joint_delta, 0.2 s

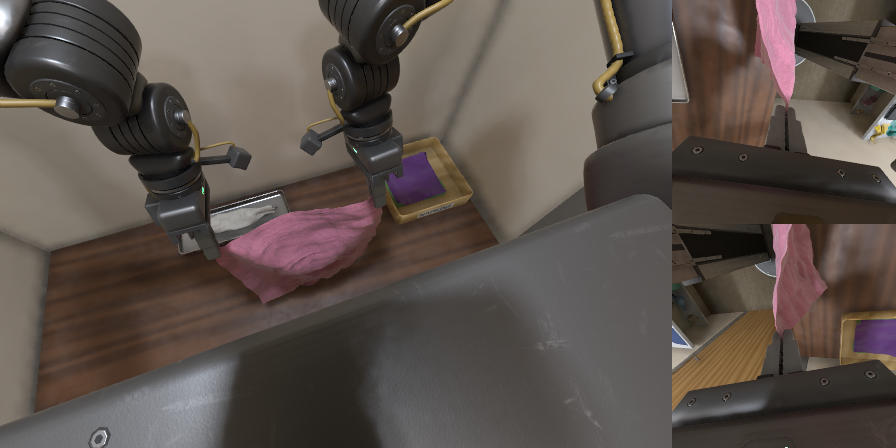R joints 110 23 -111 128 -69 27 102, 341 -180 363, -34 -10 -94, 94 -1 -34, 2. L joints 112 12 -113 122 -60 29 -71, 343 103 363, -35 5 -94, -94 0 35, 2. Torso joints 916. Base. Camera 110 -20 792, 43 -16 -89, -34 -94 0

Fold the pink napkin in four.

R500499500499500500501501 L500501500500500500499501 B500500500
